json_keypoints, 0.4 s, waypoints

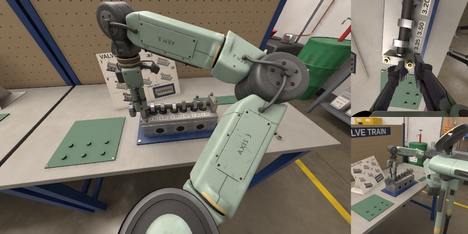R 607 79 179, 0 0 -100, -98 -19 0, 21. Base. Head -7 45. Camera 237 -10 459, 70 -9 -70, -12 -99 0
{"arm": {"points": [606.3, 79.1, 298.6, 626.9, 82.8, 178.7, 586.3, 75.1, 178.6]}, "base": [0.0, 0.0, 0.000], "head": [-0.122, 0.781]}

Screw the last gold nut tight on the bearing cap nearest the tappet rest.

{"arm": {"points": [607.3, 77.3, 297.5, 619.9, 94.0, 177.5, 595.4, 60.7, 177.5]}, "base": [-0.1, -0.1, 0.000], "head": [-0.121, 0.781]}
